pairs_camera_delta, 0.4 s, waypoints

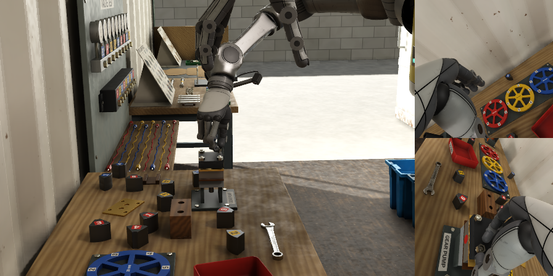R 27 26 1376, 3 97 26, -39 25 -89, 9, tips 17 33 123, 18 69 124, 7 47 80, -11 44 71. L 62 -105 727, 2 97 25, 100 -2 1, 104, tips 9 10 133, 25 -112 135, 6 -113 135, -11 -113 131. Base. Camera 1349, -2 -97 -25

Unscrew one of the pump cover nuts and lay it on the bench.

R: position x=-1 y=+0 z=+0 rotation rx=-0.4 ry=+1.1 rz=+0.8 grip=+1 thumb thumb_x=+0 thumb_y=-1 thumb_z=-1 index index_x=+0 index_y=-1 index_z=+0 middle middle_x=+0 middle_y=+0 middle_z=+0 ring ring_x=+0 ring_y=+0 ring_z=+0 | L: position x=-1 y=+1 z=+0 | base forward=+0 left=+0 turn_left=+0.0
